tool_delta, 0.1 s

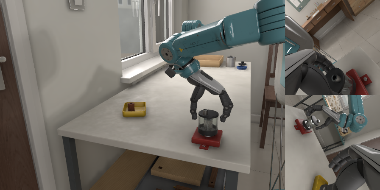R 113 200 906, -42 90 -9, -26 -22 -94, 44, tips 15 17 124, 21 76 125, 4 77 125. L 184 274 632, 0 100 0, -97 0 24, 64, tips 15 -6 124, 21 -85 125, 5 -86 125. Base. Camera 350, -1 30 95, 100 4 0

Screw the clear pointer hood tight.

R500500500500500500501t500500500i500500500m500500500 L500500500500500446499t499499500i500500500m500500500 B500500500
